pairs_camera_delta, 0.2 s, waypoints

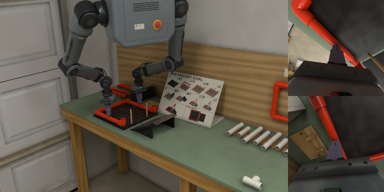R -32 35 2175, 4 93 35, -85 22 -49, 2. L -231 110 1998, 4 93 35, 98 3 -19, 2. Base. Camera 873, -4 -93 -36

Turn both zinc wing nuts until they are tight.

R: position x=-1 y=+0 z=+0 rotation rx=-0.1 ry=-0.1 rz=+0.2 grip=+39 | L: position x=+0 y=+0 z=+0 rotation rx=+0.1 ry=+0.0 rz=+0.0 grip=+39 | base forward=+0 left=+0 turn_left=+0.0
